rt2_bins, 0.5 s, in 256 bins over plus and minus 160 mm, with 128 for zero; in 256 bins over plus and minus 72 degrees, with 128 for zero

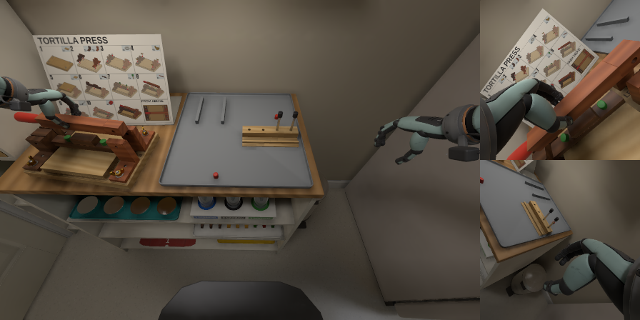R 429 -337 177, 0 0 -100, 94 34 0, 42, tips 13 12 104, 20 67 106, 6 67 105. L 546 476 159, 1 -1 -100, -99 13 -1, 24, tips 12 -21 104, 20 -58 105, 4 -58 105. Base. Camera 141 2 508, 61 1 -79, 1 -100 0

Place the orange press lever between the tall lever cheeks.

0 128 128 128 128 128 128 120 128 128 128 128 128 128 128 128 128 128 128 123 127 127 128 225 128 128 128 128 128 128 128 128 128 128 128 128
